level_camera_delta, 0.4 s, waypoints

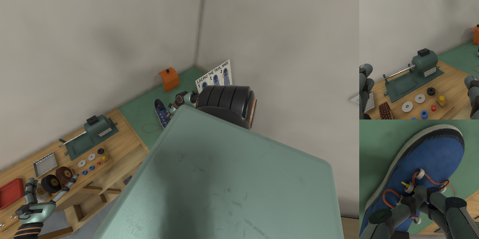R -86 758 513, -46 89 -1, -26 -14 -96, 0, tips 0 -2 145, 12 2 148, -12 2 146. L -537 574 59, -20 19 96, 97 20 16, 126, tips 0 75 145, 12 -74 147, -12 -74 147. Base. Head -62 57. Camera 1649, 0 84 54, 100 0 0

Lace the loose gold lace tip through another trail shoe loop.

R502500502499501500501t500518489i500484491m500488493 L500500501500500500500 B500500500 E501500
